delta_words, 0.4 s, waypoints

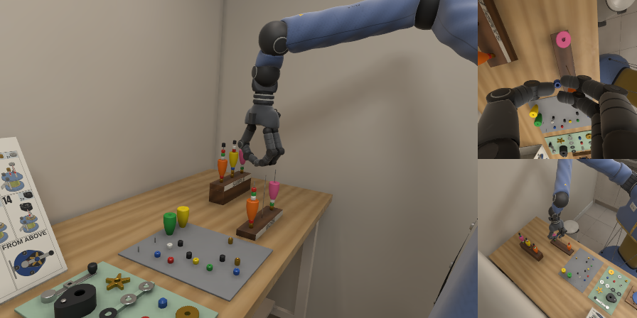R 72 215 891, 0 100 0, 71 0 -70, 5, tips 0 -16 158, 15 14 160, -15 10 160. Base. Camera 393, 2 22 97, 100 -7 0

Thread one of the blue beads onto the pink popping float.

R right 57 up 7 away 42 ccw 14 close 1t500500500i500499500m500500500 B500500500
